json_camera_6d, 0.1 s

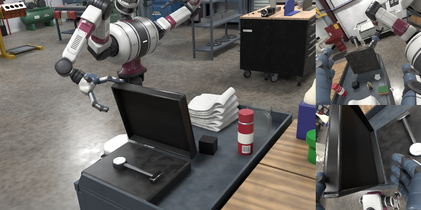R -196 -28 1399, 83 55 11, -50 81 -30, 121, tips 0 -88 135, 23 51 147, 0 51 147, -23 51 147. L 82 -561 1781, -50 55 -67, -68 24 70, 126, tips 0 76 145, 23 -74 147, 0 -74 147, -23 -74 147. Camera 813, -8 -92 -39
{"right": {"position": [-0.196, -0.028, 1.399], "rotation": [0.254, -0.189, -0.948, -0.500, 0.814, -0.296], "gripper": 0.121, "thumb": [0.000, -0.088, 0.135], "index": [0.023, 0.051, 0.147], "middle": [0.000, 0.051, 0.147], "ring": [-0.023, 0.051, 0.147]}, "left": {"position": [0.082, -0.561, 1.781], "rotation": [-0.539, -0.803, -0.253, -0.678, 0.235, 0.697], "gripper": 0.126, "thumb": [0.000, 0.076, 0.145], "index": [0.023, -0.074, 0.147], "middle": [0.000, -0.074, 0.147], "ring": [-0.023, -0.074, 0.147]}}

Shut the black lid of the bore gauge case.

{"right": {"position": [-0.194, -0.022, 1.396], "rotation": [0.255, -0.189, -0.948, -0.500, 0.814, -0.296], "gripper": 0.059, "thumb": [0.000, -0.022, 0.142], "index": [0.023, 0.054, 0.147], "middle": [0.000, 0.054, 0.147], "ring": [-0.023, 0.054, 0.147]}, "left": {"position": [0.085, -0.557, 1.775], "rotation": [-0.538, -0.803, -0.258, -0.679, 0.230, 0.698], "gripper": 0.126, "thumb": [0.000, 0.076, 0.145], "index": [0.023, -0.074, 0.147], "middle": [0.000, -0.074, 0.147], "ring": [-0.023, -0.074, 0.147]}}
